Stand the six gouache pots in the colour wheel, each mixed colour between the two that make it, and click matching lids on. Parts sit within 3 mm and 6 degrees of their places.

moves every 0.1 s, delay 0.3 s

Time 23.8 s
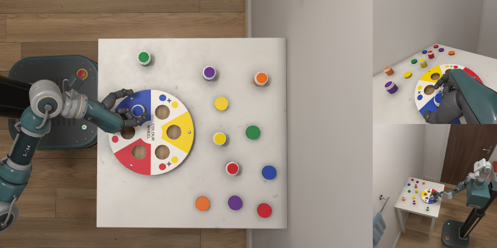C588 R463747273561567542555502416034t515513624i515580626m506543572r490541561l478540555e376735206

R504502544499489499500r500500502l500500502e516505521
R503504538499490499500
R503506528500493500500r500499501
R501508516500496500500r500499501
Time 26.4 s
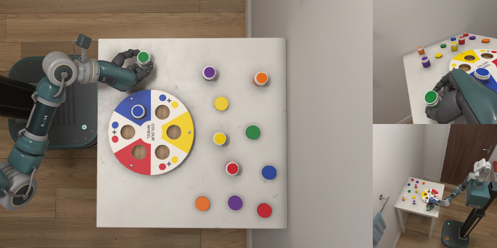C588 R465756302550567555573502432018t515522624i515567625m507543570r490540562l479539556e385741221

R510487466500508500500m500500497r500501497l500500498e501493483
R511493463500509500500e498493482
R511498462500509500500e496493482
R511499463500509500500m500501498r499501499l500501499e496493482
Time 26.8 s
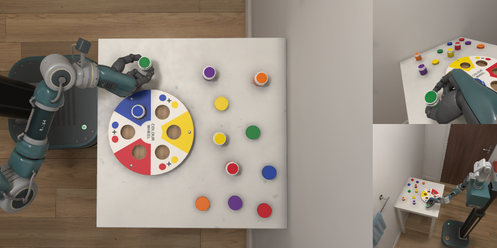C588 R467749296552567553570502429018t515522624i515567625m507543567r490540559l479540553e386739219

R511500463500509500500e497493483
R510501466500509501500e497493485
R508502470500508501500m500501499r500502499l500501499e497494487
R506503479500505500500e497496491
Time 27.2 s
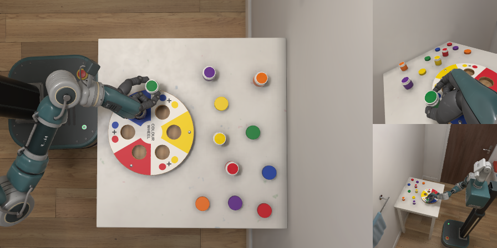C588 R472748280558567546561502420018t515522624i515567625m507544564r490541557l479540552e385737211

R503504488500503500500
hold
hold
R499500501
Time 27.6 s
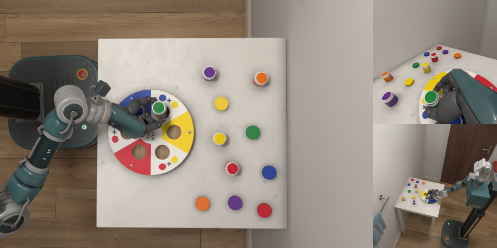C588 R476749267562567540552503415019t515522624i515567625m507545563r490543556l478542551e384734206

hold
hold
R500503501
R500506501
R500510501
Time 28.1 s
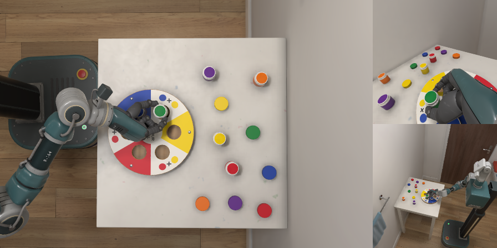C588 R477749266562568540551503414019t515522624i515567625m507545562r490543556l478542551e383734206

R499511501
R499511501
R499509501
hold
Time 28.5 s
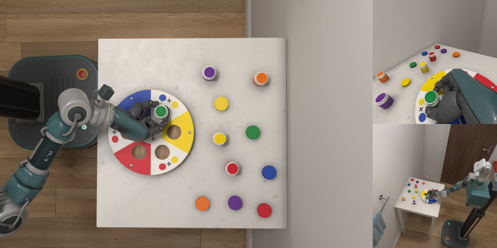C588 R477752266562568539551503414019t515522624i515567625m507545562r490543556l478542551e383735206

hold
hold
R499499500t500509498i501492498
Rt499500500i500499500
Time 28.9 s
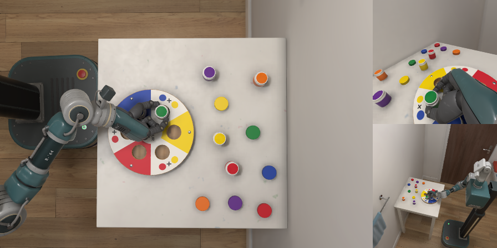C588 R477755266562567540551503414019t515522624i515567625m507545562r490543556l478542551e381735207

R499498500t500499500i500501500
Rt500498500i500502500
R499498501t501498500i500502500
R500496501t500498500i500502500
R501490503t500493500i500510500m500499504r500499504l500499503
R504485505i500510500m500498507e511498502
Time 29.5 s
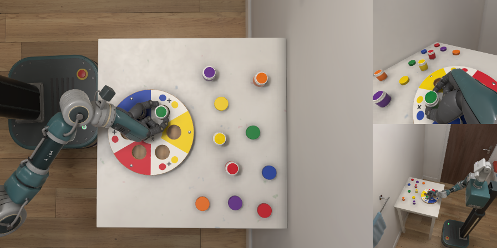C588 R477755266562568540551503414022t514520624i515569625m507545562r490543556l478542551e381735207

R513483512500499500500t500496500m500499508r500498507l501498506
R522485519500498499500m500499507r500500504l500499504
R528490525500498499500m499500505r500501503l500500503
R529494526500498499500r500500502l500500502
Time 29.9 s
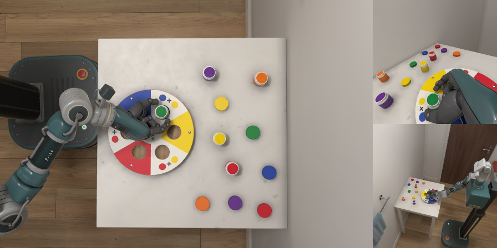C588 R478752267562568540551503414031t515514624i514577625m507544566r490542559l478541553e383735207

R530497526500497499500e527500522
R529498525500497498500m500500501e526498521
R529499525r500499501l501500501e525498522
R529500525500498499500r500499501e524497523
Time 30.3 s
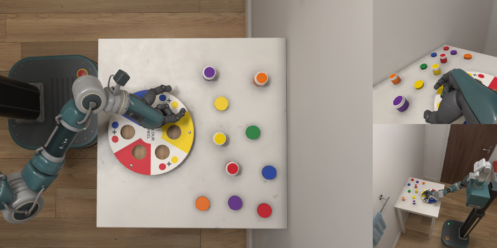C588 R488748275562567541553503415033t515513624i515580625m506543573r490542563l478540557e393736216

R528501524500498499500r500499501e522496522
R524502521500498499500r500500501l500499501e518496519
R516503516r500500501
R509503509500499499500
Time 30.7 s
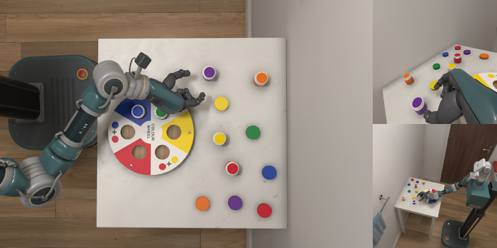C588 R500748285561566543556502417033t515513624i515580625m506543574r490541565l479540559e404735225

R503503504
hold
hold
hold
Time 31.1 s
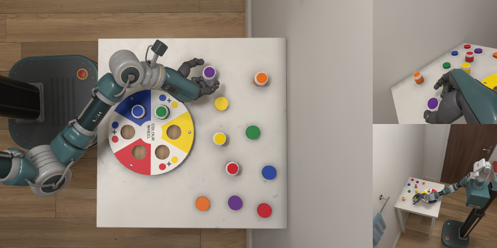C588 R508749292561565545558501419033t515513624i515580625m506543574r490540566l479539560e409734231

R499508501t500505500i500495500
R499516501501500499500
R498519501t500505500i500495500
R499515501t500504500i500495500
R499509501t500504500i500495500
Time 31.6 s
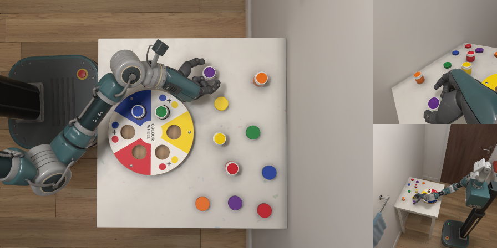C588 R509750292561565545558501419032t515514624i515579625m506543574r490540566l479539560e409734231

Rt500504500i500495500
Rt500504500i500495500
Rt500504500i500495500
Rt501500500i500499500
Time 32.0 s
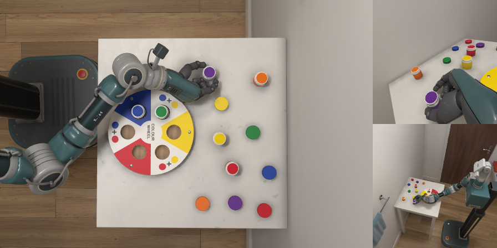C588 R508756292562564546558502419023t515520624i515573625m506543574r490540566l479539560e407736232

Rt501506499i501493499m500500499r500500499l500500499
Rt501513497i502487497m500500497r500500497l501500497
R499497501t501518496i502483495
R499492501m500500497r500500497l501501497
R498484500t501518496i502482495m500500497r500500497l501501497e505496496
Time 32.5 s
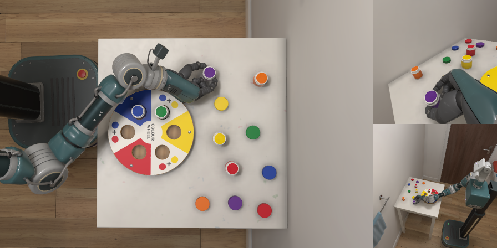C588 R508757292562564545558502419020t515522625i515570626m506543574r490540566l478539559e407736232

R495475497500501500500m500500497e506496494
R487469492500502500500m500500497r500500497l500500498e501498491
R475469485500504500500m500500497r500500497l500500498e491502488
R465476478500506501500e483504483
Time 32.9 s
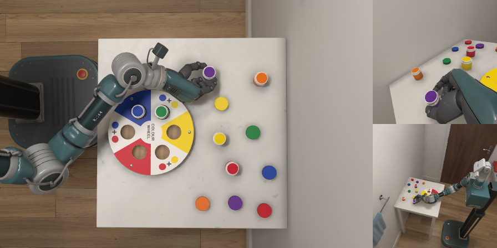C588 R508754292562564545558502419018t515523624i515568625m506543570r490540562l479540556e407735232

R459484474500507500500m500500497r500501498l500501498e476505481
R457492472500508500500e472506479
R456497472499508500500e469505479
R456500472499508501500m500501498r499501499l500501499e467504479
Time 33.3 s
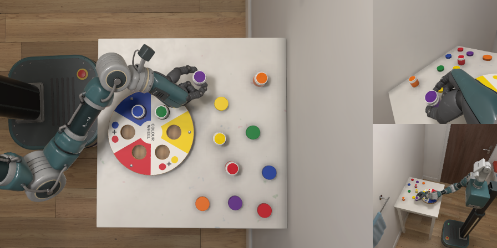C588 R500743286564564542554502416018t514523624i515568625m506543566r491540559l479540553e404736227

R456500472500508500500e466502479
R456501471500508500500e465500478
R456501471500508500500m500501499r500501499e464497477
R457503472500507501500e463495477
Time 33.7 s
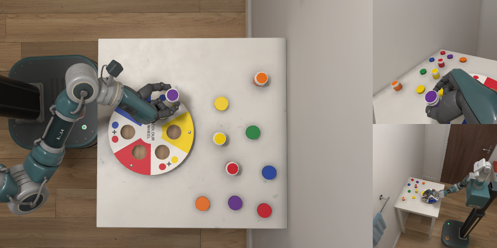C588 R483740274567565535545502411018t514523624i515568625m506543564r490541557l479541552e392738218

R457506473500507501500e462492477
R462512476499507500500e464491478
R471517481499506500500
R482518489
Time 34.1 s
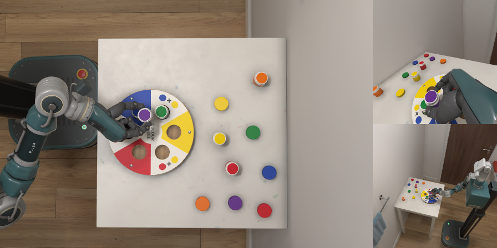C588 R466741262571565528535502406019t514523624i515568625m506545562r490542556l478542551e378737209

R492515496
R497510500500501500500
hold
hold
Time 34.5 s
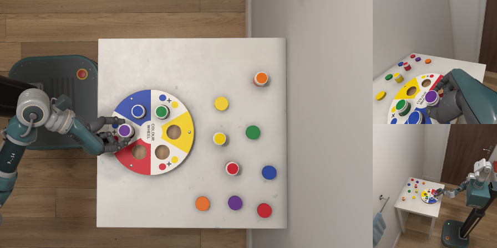C588 R454746254572566522528502404019t514523624i515568625m506545562r490542556l478541551e366733202

hold
R501503500
R501507500
R501511500
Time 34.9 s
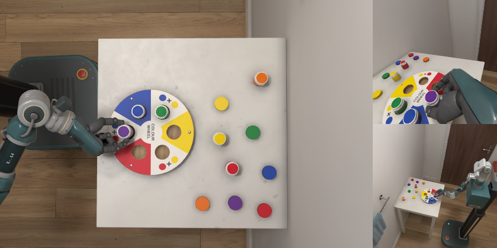C588 R453749253572566522527502404019t514523624i515568625m506545562r490542556l478542551e364733202

R500512500
R499511501
R499509501e499497495
R499505501e501497495
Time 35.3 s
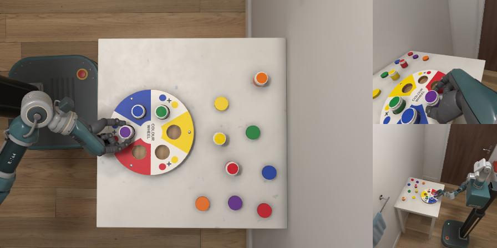C588 R454752253572566522527502404019t514523624i515568625m506545562r490542556l478541551e364733202

Re501498496
R499500501500499500500
hold
hold
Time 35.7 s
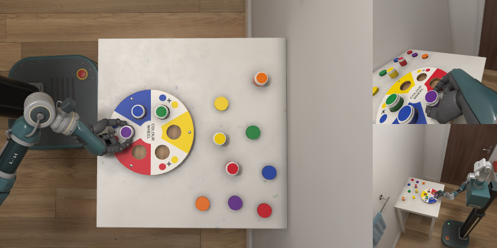C588 R454755253572565522527502404019t515523624i515568625m506545562r490542556l478542551e364733202

Rt501509498i501491498
R500499501t500501500i500499500
Rt500499500i500501500
R500498501t500498500i500502500
Rt500498500i500502500
R500496500t500498500i500502500
R500490500t500493500i500508500m500499504r500500503l500500502
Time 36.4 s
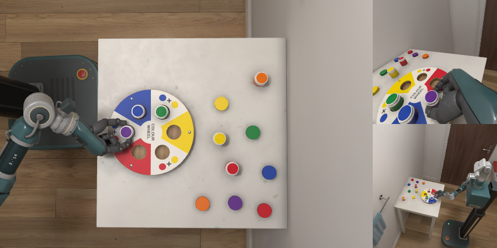C588 R454755253572565523528502404021t515522625i514570625m506545562r490542556l478541551e364732201

R503483500t500493500i500509500m500498507r500499504l500499503
R513478500500499500500m500499508r500497505l501498506
R526477499500498500500i501503500m500499507r500499505
R538482498499497500500t501499500m500500505r500499504l500500503e531500500
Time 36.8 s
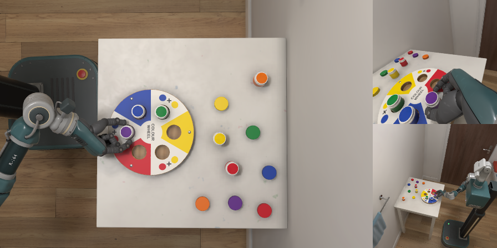C588 R454753253572565523528502404025t514519625i514573625m506545563r490542557l478542551e364732201

R544488497499496500500r500501503l500500502e534498499
R547494497499495500500m500501502r500500502l500500502e532496499
R547497497500495500500r500500502e530496500
R546498497500496500500m500500501e529495501
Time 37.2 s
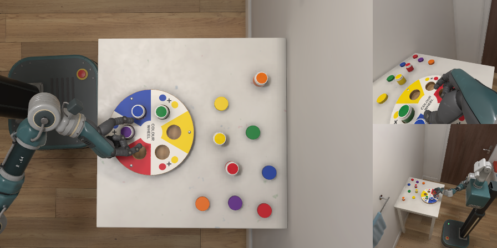C588 R463745252572566524530502405033t515513624i515580626m506543572r490540563l479540557e372733202

R546499496500496500500l500499501e529495502
R547499496500496500500e528494503
R547500497499495500500e528493504
R547501497499495500500e528492505
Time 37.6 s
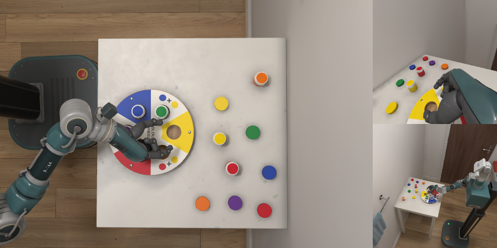C588 R484744251569566529537502407034t515513624i515580626m506544574r490540566l479540559e388731203

R545503497499496500500e527493506
R539506496500496500500
R531509498500497500500
R518510499
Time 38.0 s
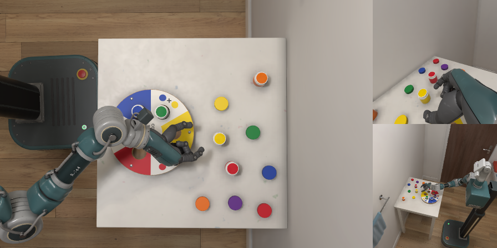C588 R501744250567566532542501409034t515513624i515580626m506543574r490540566l478539560e397729204

R507510500
hold
hold
R499500501
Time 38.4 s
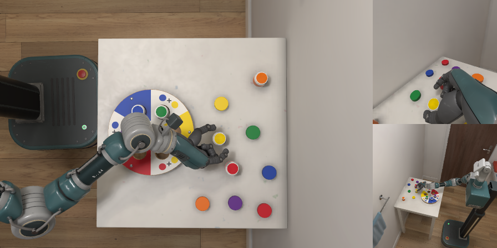C588 R515748248566567535546501411034t515513624i515580626m506543574r490540566l478539560e404728208

hold
hold
R499508502500499501500t500505500i500495500
R499516502
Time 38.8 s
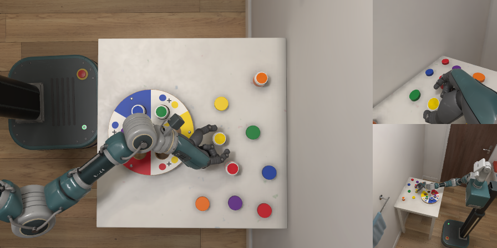C588 R515749248566567535546501411034t515513624i515580626m506543574r490540566l478539560e404728208

R498519502t500505500i500495500
R499515502t500504500i500495500
R499509501t500504500i500495500e500500500
Rt500504500i500495500
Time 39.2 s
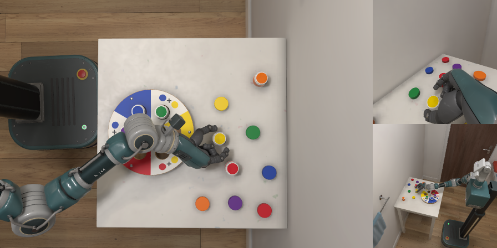C588 R515753248565567536547502412029t515516625i515577626m506543574r490540566l478539560e403729208

R499500500t500504500i500494500
Rt500505500i500495500
Rt499500500i500499500
Rt500507498i500493498m500500499l501500499
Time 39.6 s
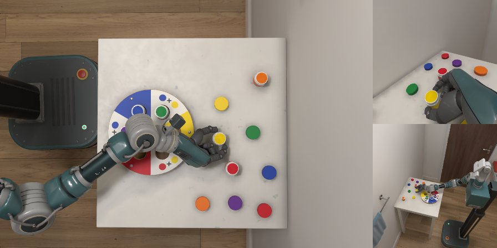C588 R515757249565567535547502412022t515520625i515571626m506543574r490540566l478539560e403729209

Rt500513497i501487496m500500497r500500497l501500497
R499497501t501518496i502483495
R499492501m500500497r500500497
R495485501499499500500t502518496i503484496m500500497r500500497l501501497
R487478502499497500500m500500497
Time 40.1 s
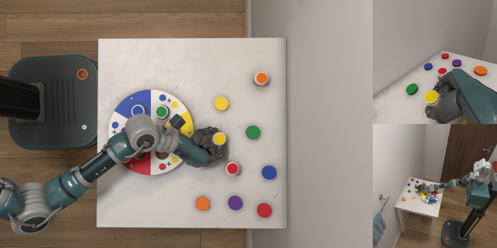C588 R515757249565567536547502412019t515522624i515568625m506543573r490540565l479539559e403729209

R475478503500494501500m500500497r500500497
R464483505500490501500i501483495m500500497r500500497l500500498e480491472
R458490505500488501500e474488468
R456496506500487500500m500500497r500501497l500500498e471487468
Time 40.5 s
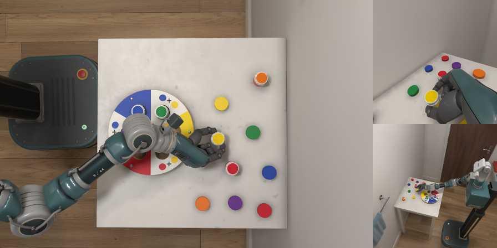C588 R512751249564568537549501413018t515523624i516568625m506543569r490540561l480540555e400728205

R458500506500488500500e472487472
R463502506500489501500e476487475
R472502505500492501500m500501498r499501499l500501499e482488482
R482503503500495500500
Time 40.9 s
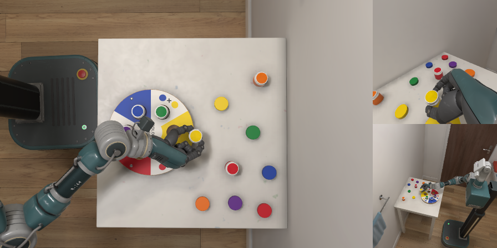C588 R498747251558568545560502420018t515523624i515568625m506543566r491540558l479540553e392724196

R490503502500497500500
R496502501m500501499r500502499l500501499
hold
hold
